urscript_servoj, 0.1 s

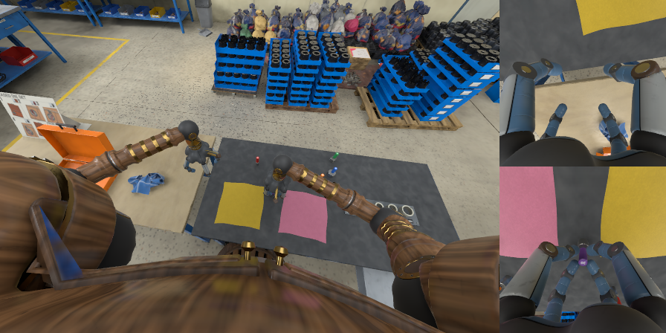R joints 52 42 -109 115 39 -96 24, 469 -69 882, 0 0 -100, 72 69 0, 26, tips 0 -22 179, 23 0 179, 0 23 179, -23 0 179. L joints 75 62 -108 116 56 -88 82, 534 330 948, 0 0 -100, -82 -57 0, 110, tips 0 65 179, 65 0 179, 0 -65 179, -65 0 179. Torso joints 517. Base. Camera 103 12 1745, 50 7 -86, 15 -99 0
servoj([0.9120, 0.7288, -1.9079, 2.0047, 0.6792, -1.6833, 0.4217]) # right
rq_move(221) # right
set_thumb([0.000, -0.022, 0.179]) # right
set_index([0.023, 0.000, 0.179]) # right
set_middle([0.000, 0.023, 0.179]) # right
set_ring([-0.023, 0.000, 0.179]) # right
servoj([1.3005, 1.0756, -1.8854, 2.0250, 0.9847, -1.5339, 1.4283]) # left
rq_move(111) # left
set_thumb([0.000, 0.065, 0.179]) # left
set_index([0.065, 0.000, 0.179]) # left
set_middle([0.000, -0.065, 0.179]) # left
set_ring([-0.065, 0.000, 0.179]) # left
set_torso([0.517])
set_base([0.000, 0.000, 0.0000])

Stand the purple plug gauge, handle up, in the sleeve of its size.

servoj([0.9147, 0.7266, -1.9145, 1.9967, 0.6737, -1.6740, 0.4182]) # right
rq_move(232) # right
set_thumb([0.000, -0.017, 0.179]) # right
set_index([0.018, 0.000, 0.179]) # right
set_middle([0.000, 0.018, 0.179]) # right
set_ring([-0.018, 0.000, 0.179]) # right
set_index([0.064, 0.000, 0.179]) # left
set_middle([0.000, -0.064, 0.179]) # left
set_ring([-0.064, 0.000, 0.179]) # left
set_base([0.000, 0.000, 0.0001])
